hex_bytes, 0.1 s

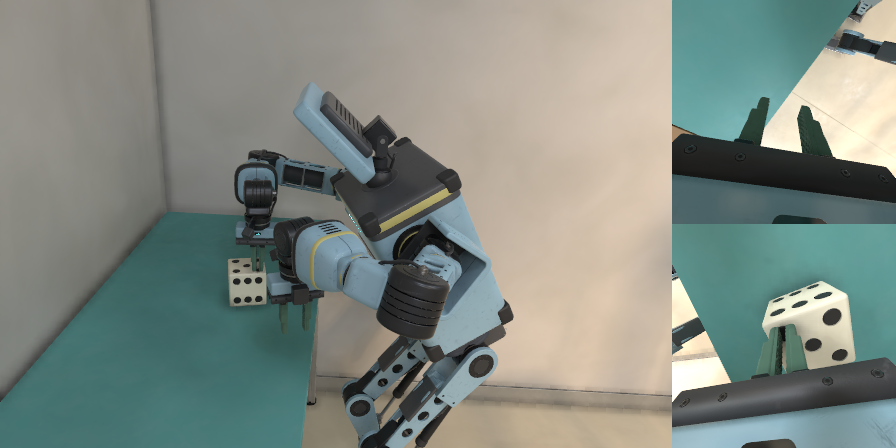R -180 674 1285, -1 100 0, -100 -1 -7, 7. L -57 642 962, 1 100 0, 94 -1 33, 36. Base. Camera 786, 2 39 92, 100 -5 0

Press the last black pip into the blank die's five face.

7807FD734800800800EC5800800800800800800AC6800800800
